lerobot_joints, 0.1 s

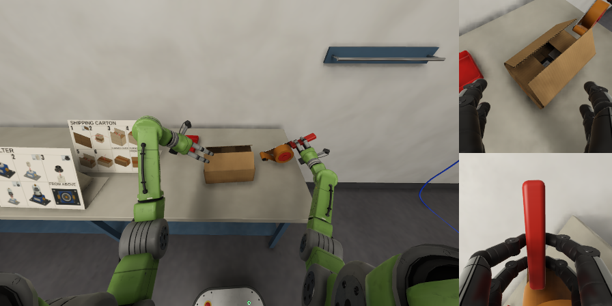R joints 31 13 26 56 93 -41 78, 745 -426 163, 100 7 0, 3 -51 -86, 15, tips 18 -15 145, 18 16 146, -18 16 146, -18 -14 145. L joints 3 2 71 58 72 -125 99, 631 112 240, 46 -44 -77, -69 -72 0, 126, tips 18 74 147, 18 -74 147, -18 -74 146, -18 74 147. Torso joints 720. Base. Head -3 44. Camera 117 -6 711, 72 -4 -70, -5 -100 0
{"right_j1.pos": 30.8, "right_j2.pos": 13.1, "right_j3.pos": 25.7, "right_j4.pos": 56.4, "right_j5.pos": 93.2, "right_j6.pos": -40.7, "right_j7.pos": 78.4, "right_grip.pos": 12, "right_thumb_x.pos": 18.0, "right_thumb_y.pos": -14.7, "right_thumb_z.pos": 145.4, "right_index_x.pos": 18.4, "right_index_y.pos": 16.1, "right_index_z.pos": 145.8, "right_middle_x.pos": -18.4, "right_middle_y.pos": 16.4, "right_middle_z.pos": 145.9, "right_ring_x.pos": -18.4, "right_ring_y.pos": -14.4, "right_ring_z.pos": 145.5, "left_j1.pos": 3.4, "left_j2.pos": 2.2, "left_j3.pos": 70.9, "left_j4.pos": 57.6, "left_j5.pos": 71.9, "left_j6.pos": -124.6, "left_j7.pos": 99.2, "left_grip.pos": 100, "left_thumb_x.pos": 18.2, "left_thumb_y.pos": 74.1, "left_thumb_z.pos": 146.8, "left_index_x.pos": 18.4, "left_index_y.pos": -74.1, "left_index_z.pos": 146.7, "left_middle_x.pos": -18.4, "left_middle_y.pos": -74.4, "left_middle_z.pos": 146.5, "left_ring_x.pos": -18.4, "left_ring_y.pos": 74.1, "left_ring_z.pos": 146.6, "t1.pos": 720.4, "forward.pos": 0.0, "left.pos": 0.0, "turn_left.pos": 0.0, "pan.pos": -3.1, "tilt.pos": 44.0}

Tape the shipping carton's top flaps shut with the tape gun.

{"right_j1.pos": 30.8, "right_j2.pos": 12.9, "right_j3.pos": 26.1, "right_j4.pos": 56.4, "right_j5.pos": 93.0, "right_j6.pos": -40.9, "right_j7.pos": 79.3, "right_grip.pos": 0, "right_thumb_x.pos": 18.3, "right_thumb_y.pos": 17.5, "right_thumb_z.pos": 126.0, "right_index_x.pos": 18.4, "right_index_y.pos": -28.6, "right_index_z.pos": 114.4, "right_middle_x.pos": -18.4, "right_middle_y.pos": -28.8, "right_middle_z.pos": 114.4, "right_ring_x.pos": -18.4, "right_ring_y.pos": 28.0, "right_ring_z.pos": 116.0, "left_j1.pos": -2.1, "left_j2.pos": 11.2, "left_j3.pos": 64.0, "left_j4.pos": 52.9, "left_j5.pos": 63.7, "left_j6.pos": -116.5, "left_j7.pos": 98.3, "left_grip.pos": 100, "left_thumb_x.pos": 18.2, "left_thumb_y.pos": 74.0, "left_thumb_z.pos": 146.9, "left_index_x.pos": 18.4, "left_index_y.pos": -74.0, "left_index_z.pos": 146.7, "left_middle_x.pos": -18.4, "left_middle_y.pos": -74.3, "left_middle_z.pos": 146.6, "left_ring_x.pos": -18.4, "left_ring_y.pos": 74.1, "left_ring_z.pos": 146.7, "t1.pos": 720.6, "forward.pos": -0.2, "left.pos": 0.0, "turn_left.pos": 0.0, "pan.pos": -3.1, "tilt.pos": 44.0}
